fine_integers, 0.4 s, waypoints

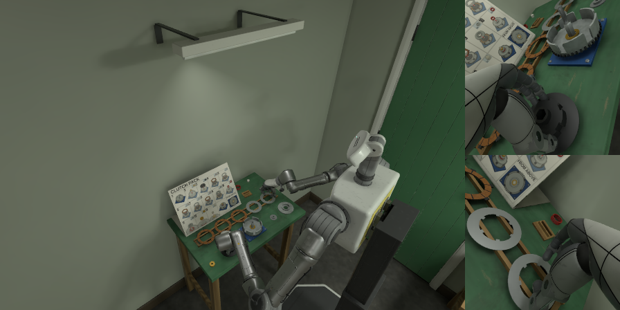R 603 -148 49, 3 0 -100, 96 29 2, 21, tips 15 25 123, 17 76 124, 7 47 80, -11 43 71. L 518 300 32, 1 -1 -100, -67 74 -2, 56, tips 13 -14 134, 26 -86 135, 6 -87 135, -11 -47 60. Camera -149 935 1377, 56 -56 -61, -71 -70 -1
60306,-14849,4939,18575,25030,192,2079,1539,2464,12251,1713,7650,12379,652,4675,8031,-1089,4349,7100,51807,29962,3165,-11267,29255,-220,5637,1258,-1398,13393,2575,-8637,13522,646,-8673,13521,-1093,-4677,6040

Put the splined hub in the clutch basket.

60250,-14828,4992,18571,25029,201,2083,1501,2436,12259,1661,7627,12367,652,4679,8045,-1088,4349,7086,51701,27975,11489,-12315,28812,-241,4148,1458,-4706,12714,2395,-6910,13233,599,-7058,13122,-1092,-4684,6039
